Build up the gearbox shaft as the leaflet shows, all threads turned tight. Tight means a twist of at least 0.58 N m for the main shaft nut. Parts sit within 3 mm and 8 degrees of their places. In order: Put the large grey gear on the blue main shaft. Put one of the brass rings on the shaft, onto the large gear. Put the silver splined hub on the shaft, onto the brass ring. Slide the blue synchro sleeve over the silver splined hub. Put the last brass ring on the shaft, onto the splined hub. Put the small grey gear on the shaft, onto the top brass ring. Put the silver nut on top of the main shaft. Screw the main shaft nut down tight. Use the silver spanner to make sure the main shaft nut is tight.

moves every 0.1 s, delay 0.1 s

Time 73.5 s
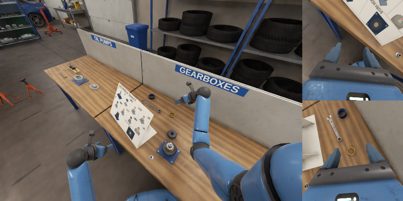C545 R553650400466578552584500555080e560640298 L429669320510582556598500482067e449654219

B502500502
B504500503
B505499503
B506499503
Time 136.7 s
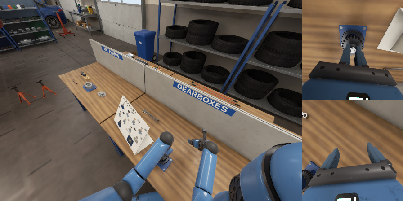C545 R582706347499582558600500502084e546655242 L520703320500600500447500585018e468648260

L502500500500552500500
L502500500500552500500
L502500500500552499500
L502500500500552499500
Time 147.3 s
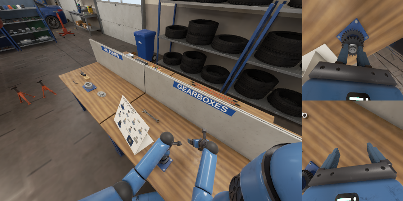C545 R582706347499582558600500502084e546655242 L520703320500600500499500400029e468648260

L500500500500500500471
hold
hold
hold
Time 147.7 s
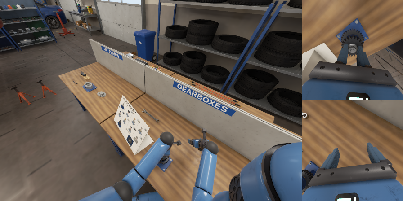C545 R582706347499582558600500502084e546655242 L520703320500600500500500400025e468648260

hold
hold
L500499500500504500500
L500499500500522500500
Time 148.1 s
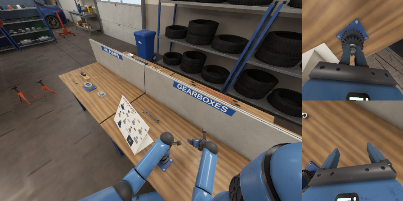C545 R582706347499582558600500502084e546655242 L520703320500600500499500400018e468648260

L500499500500542500500
L500499500500551500500
L500499500500552500500
L500499500500552500500
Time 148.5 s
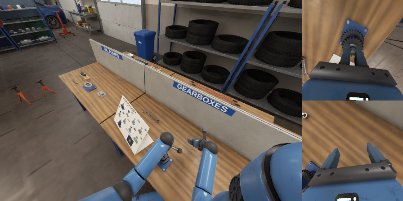C545 R582706347499582558600500502084e546655242 L520703320500600500441500419018e467648260

L500499501500553500500
L500499501500553500500
L500499501500552500500
L501499501500552500500
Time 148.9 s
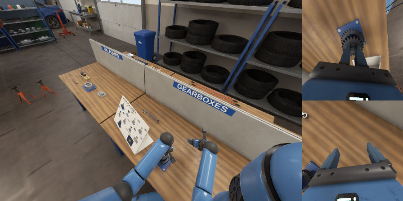C545 R582706347499582558600500502084e546655242 L520703320500600500401500487018e467648260

L501499501500553500500
L501499501500553500500
L501499501500553500500
L502499501500553500500
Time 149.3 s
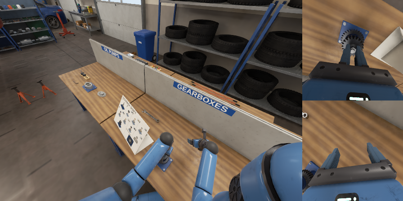C545 R582706347499582558600500502084e546655242 L520703320500600500422500562018e467648260

L502499501500552500500
L502499501500552500500
L502499500500553500500
L502499500500553500500
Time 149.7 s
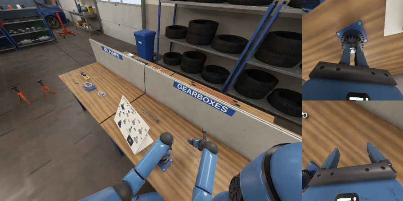C545 R582706347499582558600500502084e546655242 L520703320500600500491500600018e467648260

L502499500500552500500
L502499500500552500500
L502499499500553500500
L502499499500553500500
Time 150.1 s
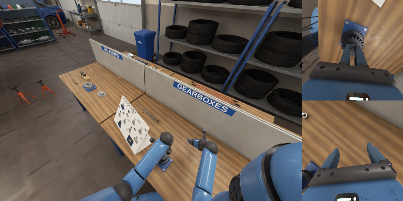C545 R582706346499582558600500502084e546655242 L520703320500600500565500576018e467648260

L502499499500553500500
L502499499500553500500
L502499499500552500500
L501499499500552500500
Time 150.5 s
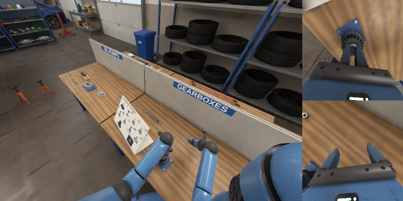C545 R582706346499582558600500502084e546655242 L520704320500600500600500505018e467648260

L501499499500549500511
L501499499500531500500
hold
hold
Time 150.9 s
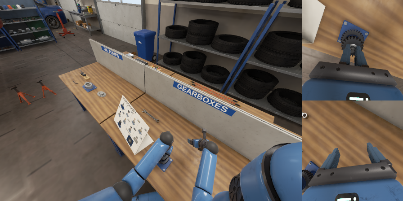C545 R582706346499582558600500502084e546655242 L520704320500600500587500450018e467648260

hold
L500500499
hold
hold
hold
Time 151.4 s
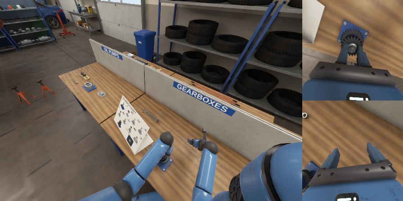C545 R582706347499582558600500502084e546655242 L520703320500600500587500451029e467648260

L499500500500478500500
L500500500500456500500
L500500500500448500500
L500500500500447500500
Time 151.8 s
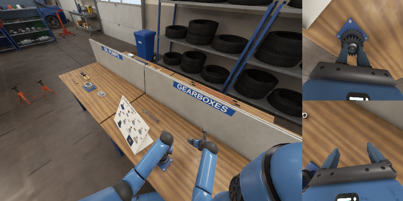C545 R582706347499582558600500502084e546655242 L520704320500600500598500482029e467648260

L500500500500447500500
L500499500500448500500
L500499500500448500500
L500500500500448500500
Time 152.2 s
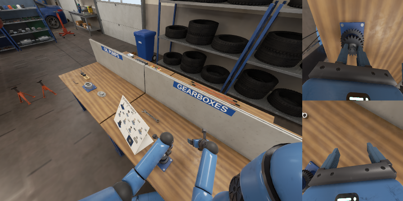C545 R582706347499582558600500502084e546655242 L520703320500600500575500566029e467648260

L500500500500447500500
L500499500500447500500
L500499499500448500500
L500500499500448500500
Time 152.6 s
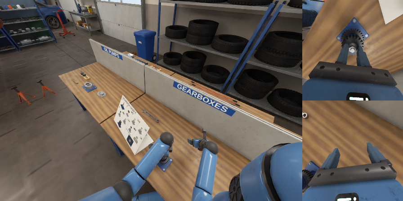C545 R582706347499582558600500502084e546655242 L520703320500600500504500600029e467648260

L500500500500447500500
L500500500500447500500
L500500500500448500500
L500500500500448500500
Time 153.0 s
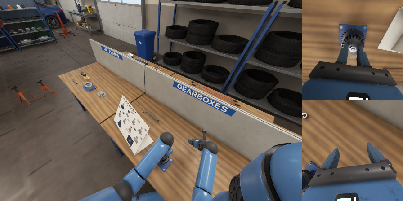C545 R582706347499582558600500502084e546655242 L520703320500600500438500579029e467648260

L500499500500448500500
L499499500500447499500
L500500500500447499500
L500500500500448500500
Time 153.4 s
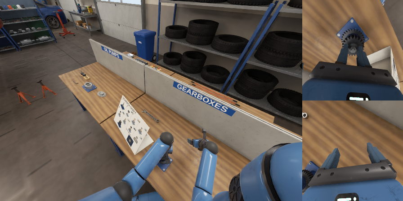C545 R582706347499582558600500502084e546655242 L520703320500600500400500500029e467648260

L500500500500448500500
L500500500500447500500
L500500500500447500500
L500499500500448500500
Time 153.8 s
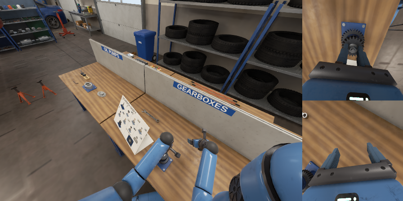C545 R582706347499582558600500502084e546655242 L520704320500600500431500428029e467648260

L500499499500448500500
L500500499500451500500
L500500500500470500500
L500500500500490500500
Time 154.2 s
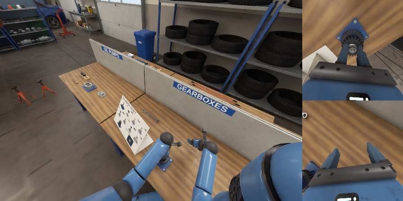C545 R582706347499582558600500502084e546655242 L520704320500600500497500400029e467648260

hold
L500500500500500500471
hold
hold
hold
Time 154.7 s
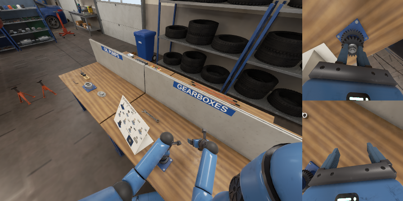C545 R582706347499582558600500502084e546655242 L520704320500600500501500400024e467648260

hold
hold
L500499500500504500500
L500500500500522500500
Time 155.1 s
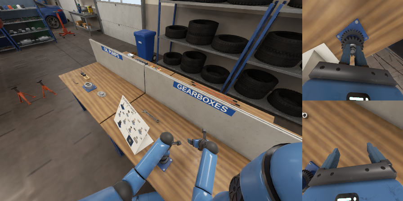C545 R582706347499582558600500502084e546655242 L520704320500600500501500400018e467648260

L500500500500542500500
L500500500500551500500
L500500500500552500500
L500500500500552500500
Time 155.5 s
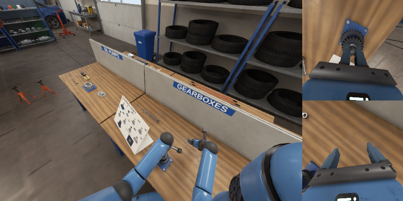C545 R582706347499582558600500502084e546655242 L520704320500600500441500419018e468648260

L500500501500553500500
L500500501500553500500
L500500501500553500500
L501500501500553500500
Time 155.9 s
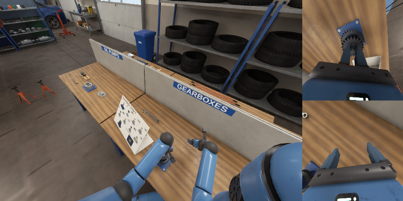C545 R582706347499582558600500502084e546655242 L520704320500600500401500487018e467648260

L501500501500552500500
L501500501500552500500
L501500501500553500500
L502500501500553500500
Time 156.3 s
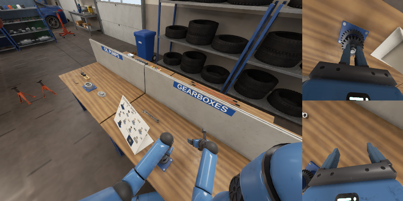C545 R582706347499582558600500502084e546655242 L520704320500600500422500562018e468648260

L502500501500553500500
L502500501500553500500
L502500500500552500500
L502500500500552500500
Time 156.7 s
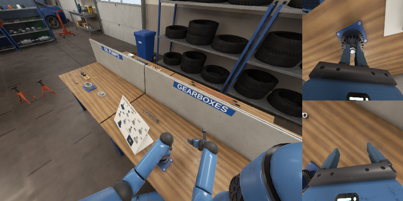C545 R582706347499582558600500502084e546655242 L520704320500600500491500600018e468648260

L502500500499553500500
L502500500499553500500
L502500499500553500500
L502500499500553500500
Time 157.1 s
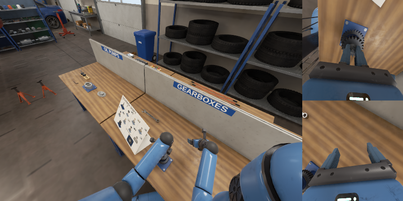C545 R582706347499582558600500502084e546655242 L520704320500600500565500576018e468648260

L502500499500553500500
L502500499499553500500
L502500499499552500500
L501500499500552500500
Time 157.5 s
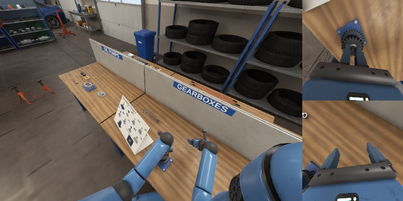C545 R582706346499582558600500502084e546655242 L520704320500600500600500505018e468648260

L501500499500549500511
L501500499500531500500
hold
hold
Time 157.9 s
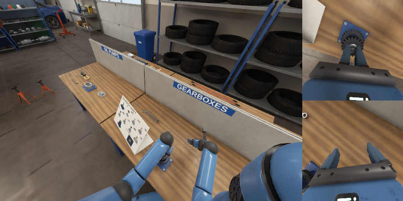C545 R582706346499582558600500502084e546655242 L520704320500600500587500450020e467648260

L500499499
hold
hold
hold
L500500500500478500500
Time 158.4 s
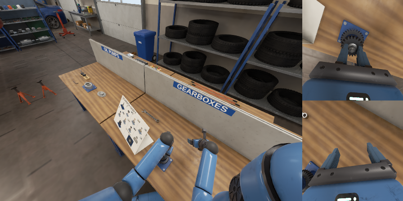C545 R582706347499582558600500502084e546655242 L520704320500600500587500450029e467648260

L500500500500456500500
L500500500500448500500
L500500500500447500500
L500500500500447500500
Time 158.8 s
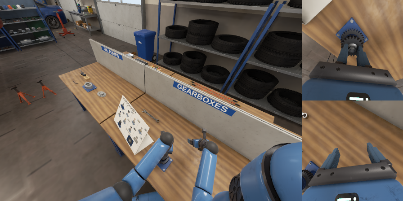C545 R582706347499582558600500502084e546655242 L520704320500600500600500501029e467648260

L500500500500448500500
L500499500500448500500
L500499500500448500500
L500500500500447500500
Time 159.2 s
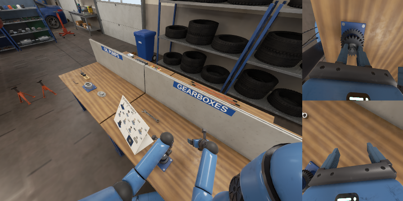C545 R582706347499582558600500502084e546655242 L520704320500600500575500566029e468648260

L500500500500447500500
L500500499500448500500
L500500499500448500500
L500500500500447500500
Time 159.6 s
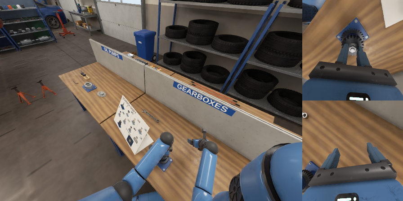C545 R582706347499582558600500502084e546655242 L520704320500600500495500600029e467648260

L500499500500447500500
L500499500500448500500
L500500500500448500500
L500500500500448500500
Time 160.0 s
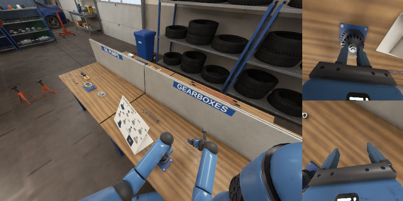C545 R582706347499582558600500502084e546655242 L520704320500600500424500565029e467648260

L500500500500447500500
L500500500500447500500
L500500500500448500500
L500499500500448500500
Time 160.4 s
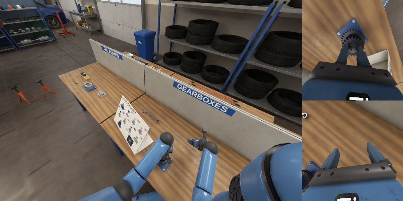C545 R582706347499582558600500502084e546655242 L520704320500600500400500491029e467648260

L500499500500447500500
L500500500500447500500
L500500499500448500500
L499500499500448500500
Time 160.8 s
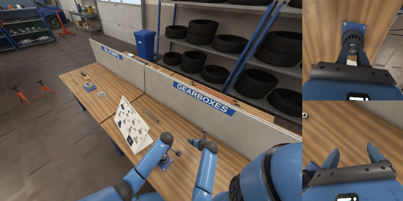C545 R582706347499582558600500502084e546655242 L520704320500600500438500422029e467648260

L499500500500451500500
L500500500500470500500
L501499500500490500500
hold
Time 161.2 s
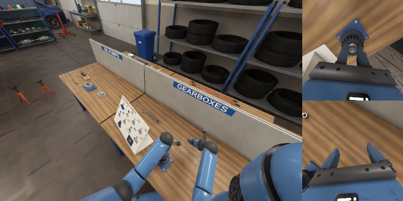C545 R582706347499582558600500502084e546655242 L520704320500600500499500400029e467648260

L500500500500500500471
hold
hold
hold
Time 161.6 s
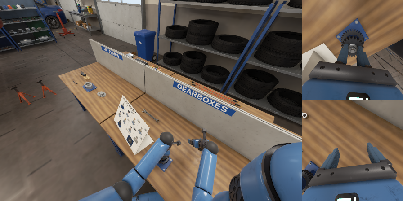C545 R582706347499582558600500502084e546655242 L520704320500600500500500400025e467648260

hold
hold
L500500500501503500500
L500500500501521500500
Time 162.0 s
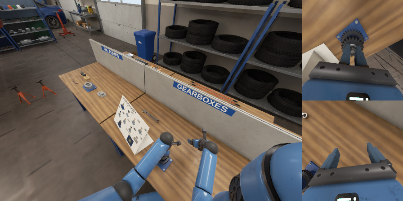C545 R582706347499582558600500502084e546655242 L520704320500600500499500400018e467648260

L500500500500541500500
L500500500500549500500
L500500500500550500500
L500500501500550500500
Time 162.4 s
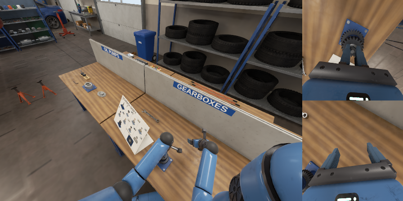C545 R582706347499582558600500502084e546655242 L520704320500600500451500413018e467648260

L500500501500550500500
L500500501500550500500
L500500501500550500500
L501500501500550500500
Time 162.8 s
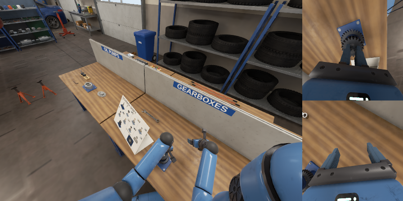C545 R582706347499582558600500502084e546655242 L520704320500600500402500481018e467648260

L501500501500550500500
L501500501500551500500
L501500501500551500500
L502500501500550500500
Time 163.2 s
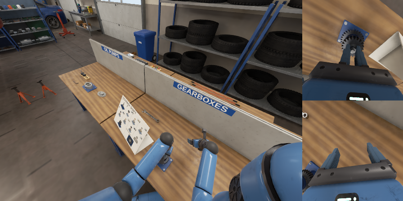C545 R582706347499582558600500502084e546655242 L520704320500600500416500555018e468648260

L502500501500550500500
L502500501500550500500
L502500501500550500500
L502500500500550500500
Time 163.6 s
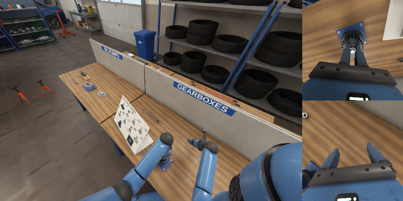C545 R582706347499582558600500502084e546655242 L520704320500600500478500597018e468648260

L502500500500551500500
L502500500500551500500
L502500500499550500500
L502500499499550500500
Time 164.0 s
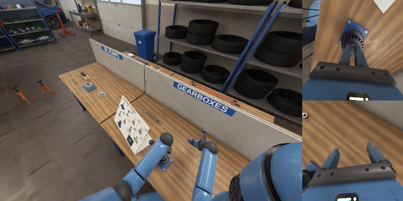C545 R582706346499582558600500502084e546655242 L520704320500600500552500585018e467648260

L502500499500550500500
L502500499500551500500
L502500499500549500500
L502500499499538500500
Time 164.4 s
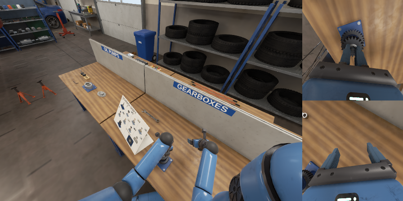C545 R582706346499582558600500502084e546655242 L520704320500600500597500525018e467648260

L501500498499528500500
L501500498500524500500
L501500498500523500500
L501500498499523500500
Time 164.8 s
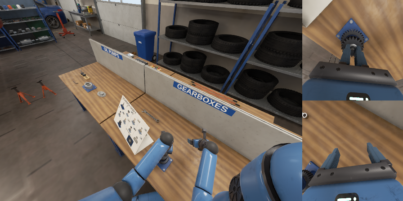C545 R582706346499582558600500502084e546655242 L520704320500600501598500482018e467648260

L501500499499522500500
L501500499500515500500
hold
hold
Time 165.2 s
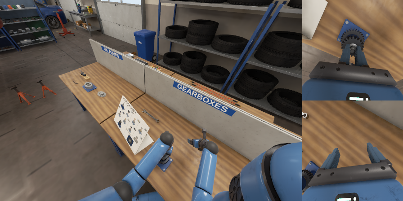C545 R582706347499582558600500502084e546655242 L520704320499600500591501459020e468648260

L501500500500501499510
hold
hold
hold
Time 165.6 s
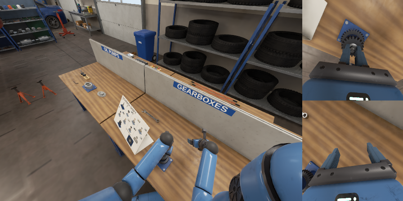C545 R582706347499582558600500502084e546655242 L520704320500600500591500459025e467648260

hold
hold
hold
R496497502499499500500 L500493499
R492495505498496500500 L499485500
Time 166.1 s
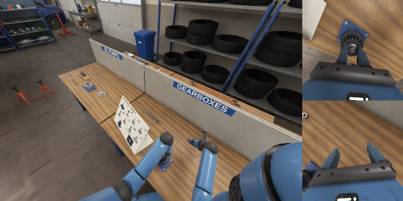C545 R582706346499582558600500502084e546655242 L520704320500600500591500458029e467648260

R487492510496492500500 L494480501502499499500
R481489513494490499500 L487478503504497499500
R478486515492488499500 L473482506507493498500
R476486515491486499500 L460488509509489496500
